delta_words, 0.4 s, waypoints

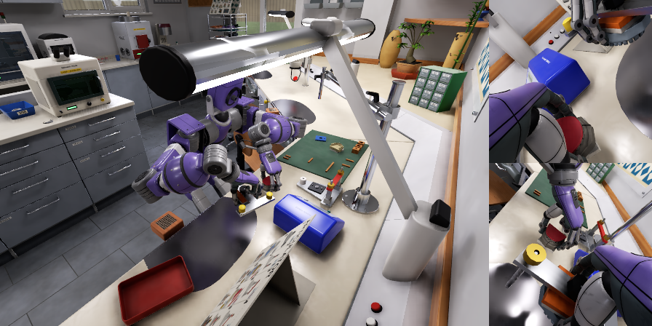R -5 558 632, 2 100 -5, 85 1 53, 59, tips 15 10 124, 24 83 125, 6 86 125, -10 43 56. L 91 618 785, 0 100 1, -50 -1 86, 53, tips 15 -13 124, 24 -78 125, 6 -84 125, -10 -43 56. Base. Camera 690, -1 54 84, 100 2 0

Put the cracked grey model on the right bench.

R up 2 away 1 close 15t504538491i497480497m501481497r500500500 L left 11 down 39 near 6 ccw 4 close 15t502471494i499515498m499515497r500500500 B500500500
